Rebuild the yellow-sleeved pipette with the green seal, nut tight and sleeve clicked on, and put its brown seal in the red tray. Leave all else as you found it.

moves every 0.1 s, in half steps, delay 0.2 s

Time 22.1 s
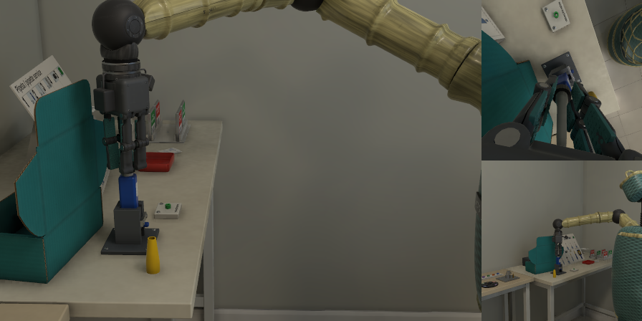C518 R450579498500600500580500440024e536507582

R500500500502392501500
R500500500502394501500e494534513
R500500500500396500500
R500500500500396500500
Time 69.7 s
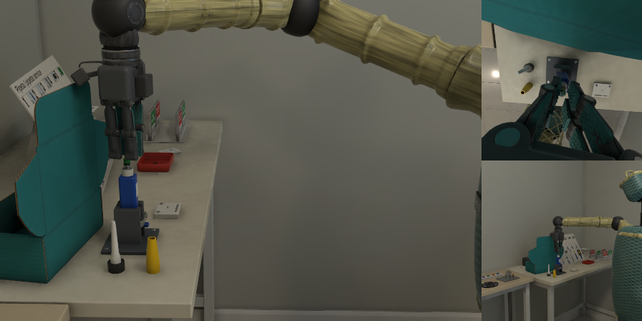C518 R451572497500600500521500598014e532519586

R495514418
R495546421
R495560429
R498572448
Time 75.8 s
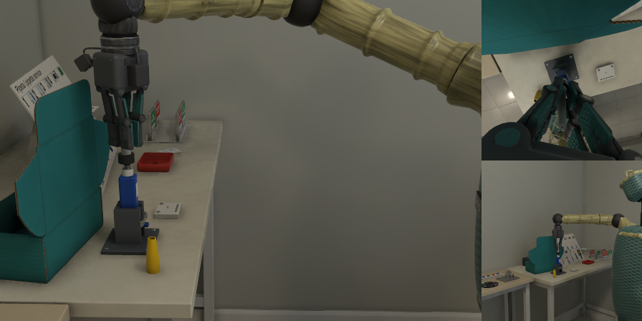C518 R451569497500600500556500583009e533514585

R500500500
R500502500500488500500
R500504500500478500500
R500506500500474500500
R501508498500472500500
R501506498500472500500
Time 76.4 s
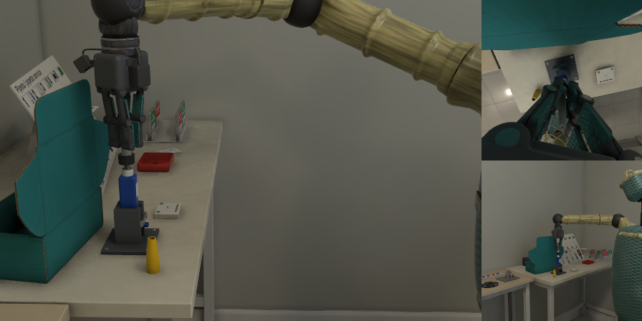C518 R451569497500600500549500587009e533515585

R500506500500472500500
R500506500500472500500
R501506498500472500500
R501506498500470500500
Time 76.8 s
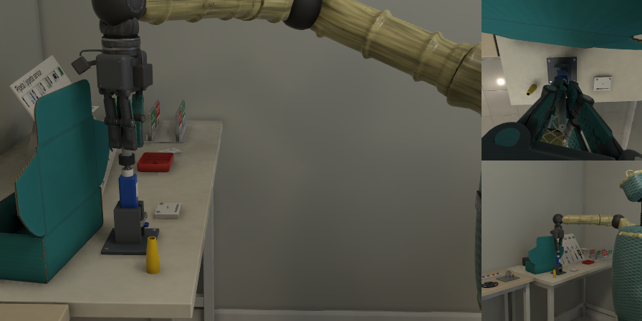C518 R451569497500600500530500595009e533516585

R500506500500472500500
R500506500500472500500
R501506498501472498500
R500506497501472498500
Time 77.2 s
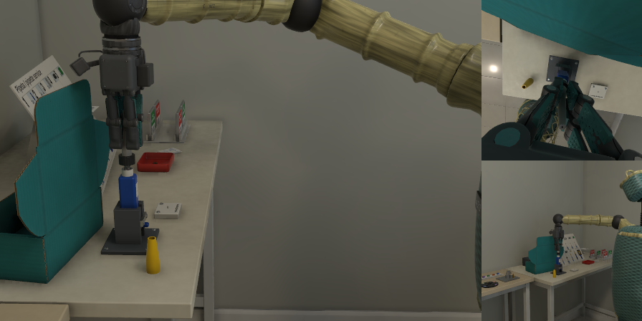C518 R451569497499600500509500600009e533518586

R498506499500472500500
R500506500498472499500
R500506500498472499500
R500506500500472500500
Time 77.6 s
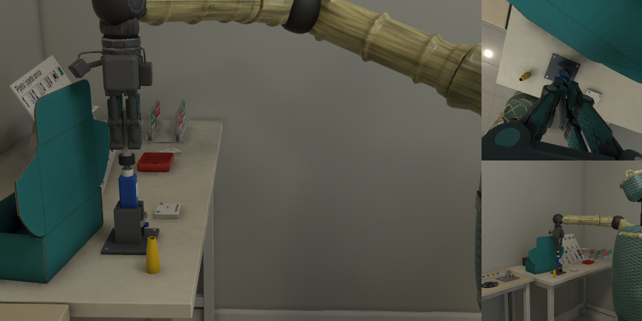C518 R451569497499600500489500599009e533519586

R501506498500472500500
R501506498500472500500
R498506499501472498500
R498506499501470498500
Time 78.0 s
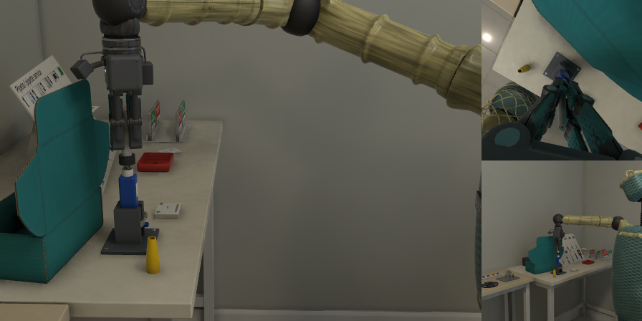C518 R451569497499600500468500595009e532520586

R501506498500470500500
R501506498500472500500
R500506500498474499500
R500506500500484497500
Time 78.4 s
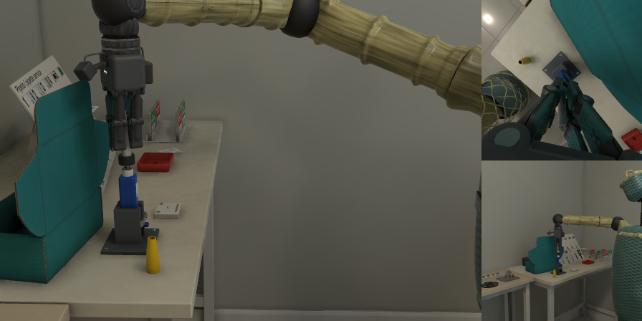C518 R451569497499600500449500586009e532521586

hold
hold
R501506498500500500500
R501506498500502500500
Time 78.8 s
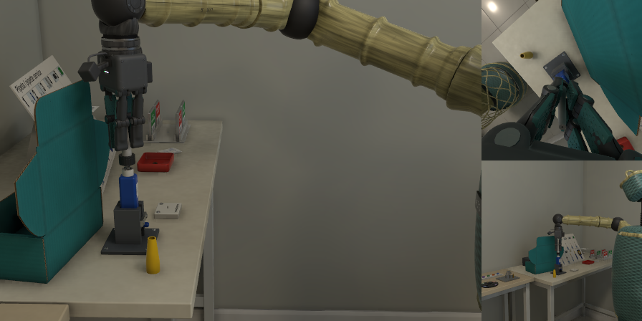C518 R451569497500600500439500579009e532521586

R500506500500512500500
R500506500500522500500
R500506500500528500500
R501506498500528500500
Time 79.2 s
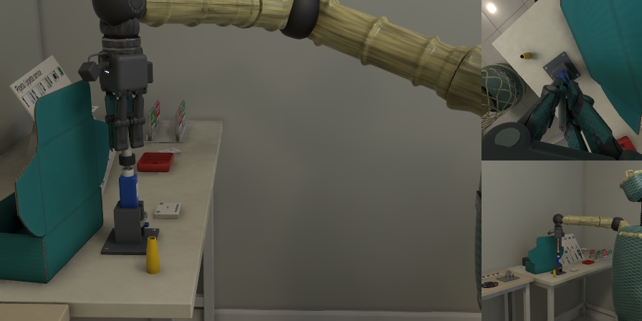C518 R451569497500600500441500581009e532521586

R501506498500528497500
R501506498500528497500
R500506500500530500500
R500504500500530500500
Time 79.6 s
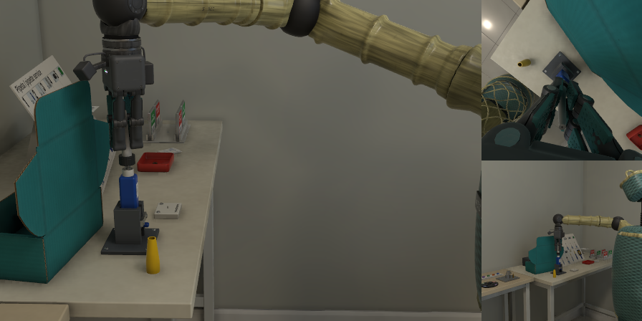C518 R451569497500600500459500591009e532520586

R501500498500528500500
R500502497500528500500
R498504499500528500500
R500504500500528500500
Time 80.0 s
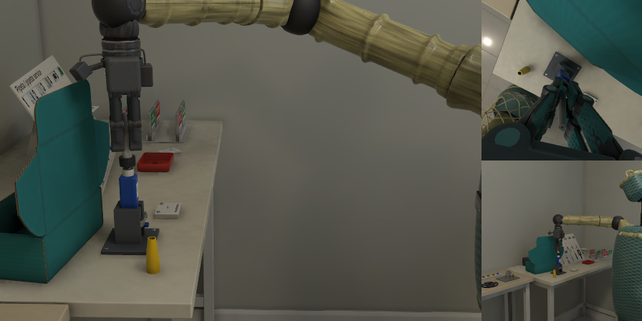C518 R451570497500600500479500598009e532519586

R500506500500528500500
R501506498500526500500
R501506498500516500500
hold
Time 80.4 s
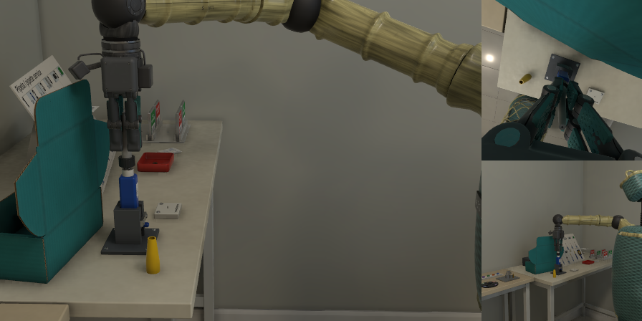C518 R451570497500600500500500600009e533517585

hold
R500506500498498499500
R500506500498488499500
R500506500500478500500
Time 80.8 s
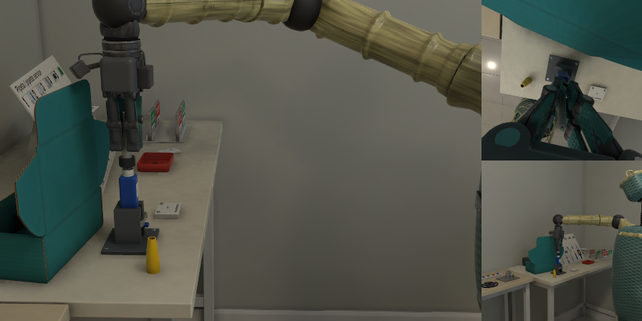C518 R451570497500600500507500600009e533517585

R500506500500472500500
R501506498500472500500
R501506498500472500500
R498506499500470500500
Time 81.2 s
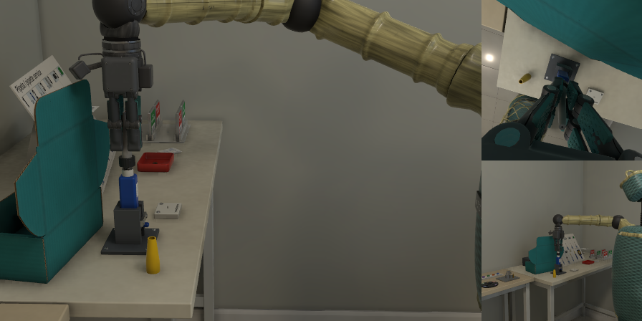C518 R451570497500600500494500600009e533518586

R498506499500470497500
R500506500500470497500
R501506498500470500500
R501506498500472500500
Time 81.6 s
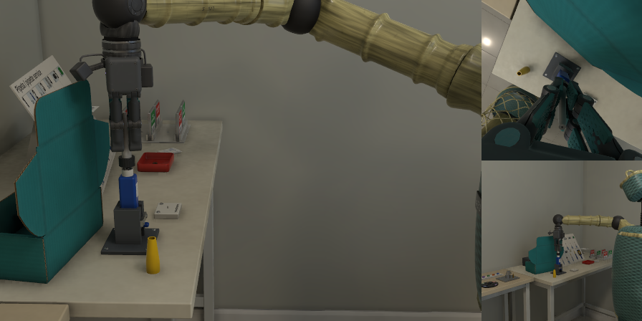C518 R451570497500600500473500596009e532519586

R500506500500472500500
R500506500500470500500
R500504500500470500500
R501506498500474497500
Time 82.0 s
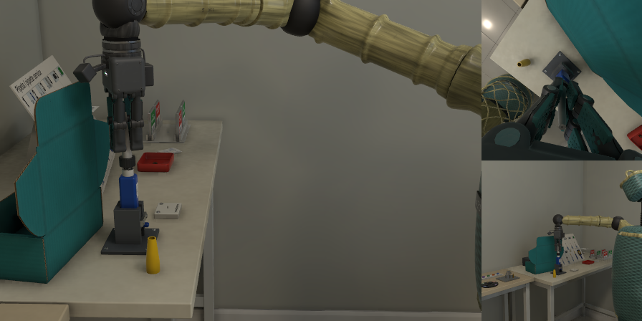C518 R451570497499600500454500589009e532520586

R500506497500484497500
R498506499500492500500
R500506500
hold
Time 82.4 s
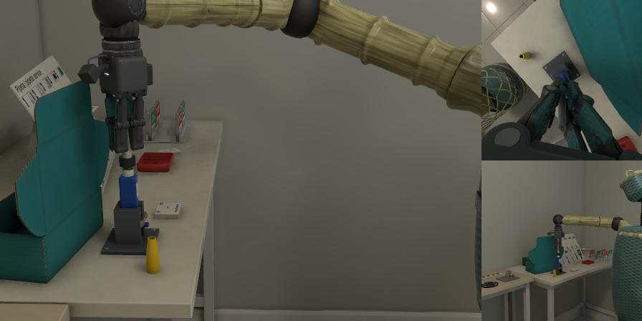C518 R451570497500600500440500580009e532521586

hold
R501504498498502499500
R500506500498512499500
R500506500501522498500
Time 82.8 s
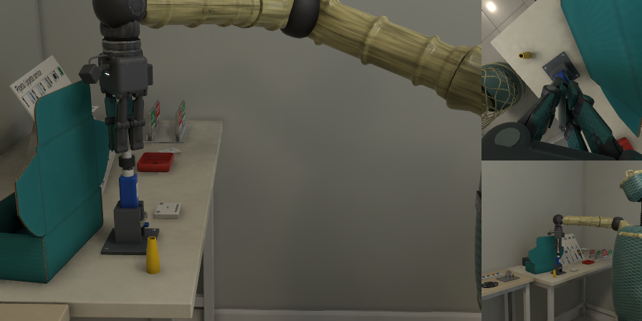C518 R451570497499600500439500579009e532521586

R500506500501526498500
R501506498500528500500
R500504500498528499500
R500506500498528499500
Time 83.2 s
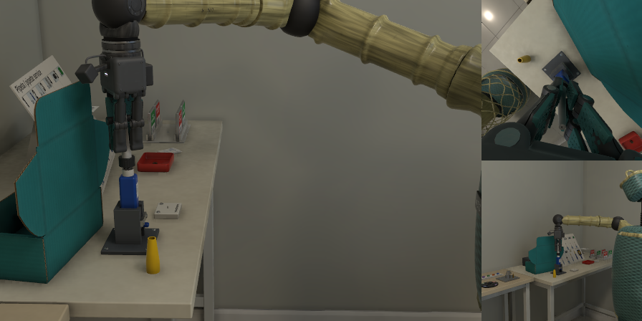C518 R451570497500600500450500586009e532520586

R500506500500528500500
R501506498500528500500
R501506498501528498500
R500506500501528498500
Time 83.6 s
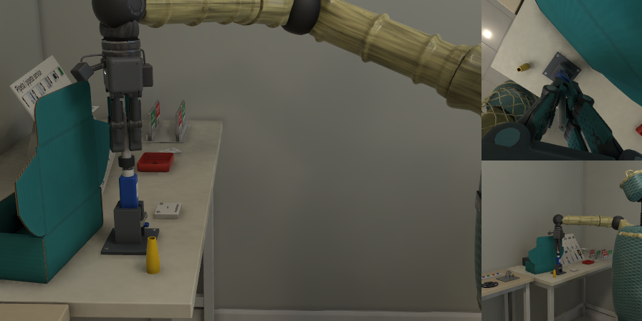C518 R451570497499600500469500595009e533519586

R500506500498528499500
R500506500498528499500
R500506500500528500500
R500506497500526500500
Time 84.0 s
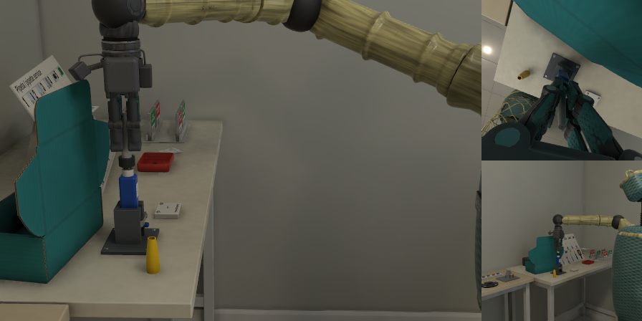C518 R451570497500600500489500599009e533517586

R500504497500516500500
hold
hold
hold
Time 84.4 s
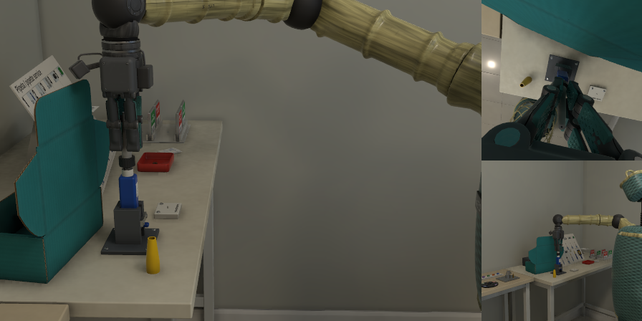C518 R451570497500600500507500600009e533516585

hold
R501506498500488500500
R501506498498478499500
R500506500498472499500
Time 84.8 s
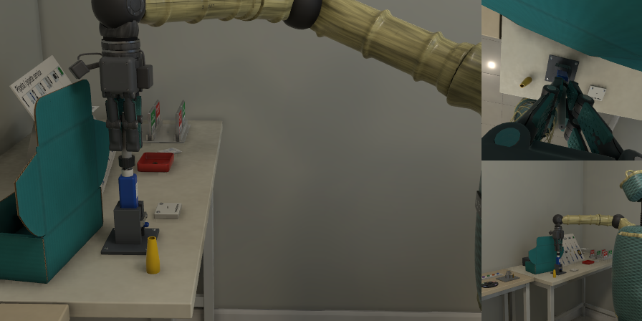C518 R451570497500600500506500600009e533516585

R500502500500472500500
R501500498500472500500
R501502498500472500500
R500506500500472500500
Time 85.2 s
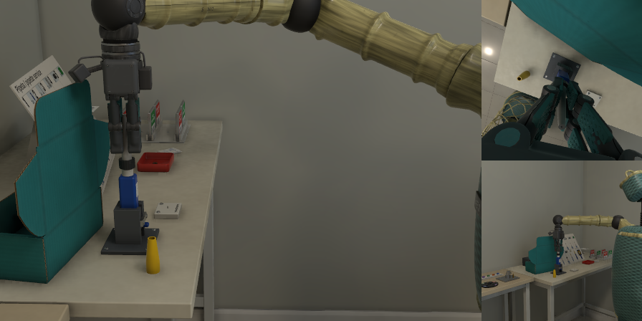C518 R451571497500600500486500599009e533518586

R500506500500472500500
R500506500500472500500
R500504500500472500500
R500506500500472500500
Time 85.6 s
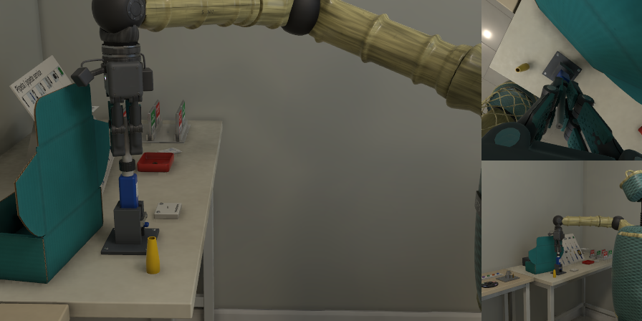C518 R451572497500600500465500594009e533519586

R501506498500472500500
R501506498500472500500
R500504500502476501500
R500504500500484500500
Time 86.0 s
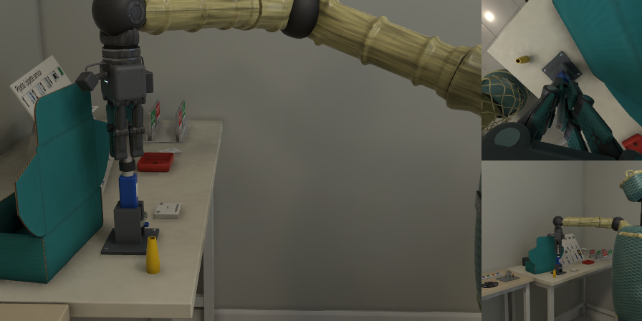C518 R451573497500600500446500584009e532521586

R500504500500494500500
hold
hold
R500500500500500500500
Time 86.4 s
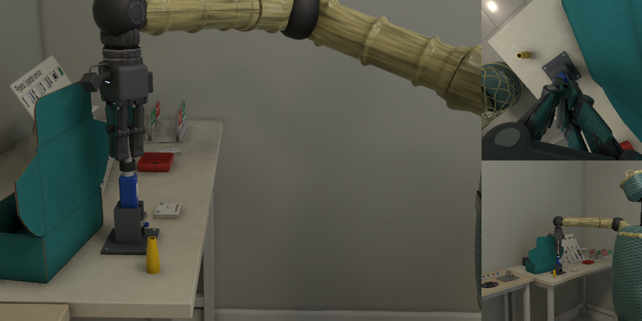C518 R451573497500600500438500579009e532522587

hold
hold
hold
R501500498500500500527
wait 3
